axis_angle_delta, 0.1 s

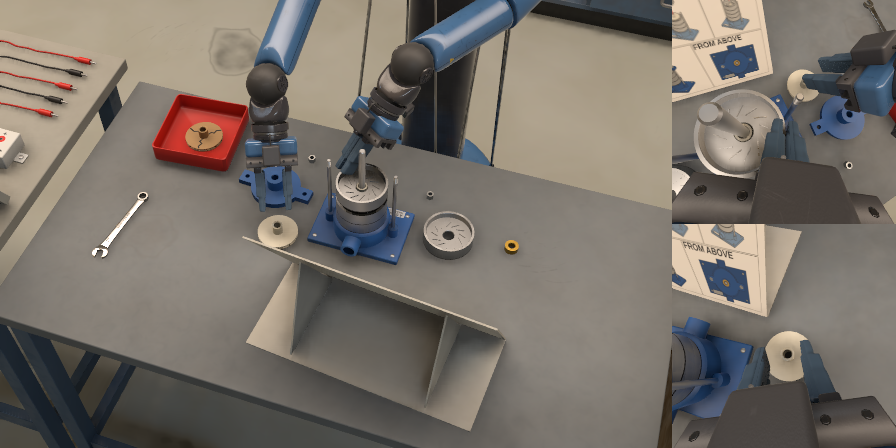R 549 -157 77, 59 25 -77, 39 -92 0, 38. L 475 -40 147, 52 -37 -77, -57 -82 0, 5. Base. Camera 1539 324 1426, -57 -21 -79, -32 95 -1

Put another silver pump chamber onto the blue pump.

right position: 0.0 0.0 0.0
left position: -0.1 0.0 -0.4; rotation: 0.61 -0.79 0.06 0.3; gripper: 0.0
base: 0.0 0.0 0.0
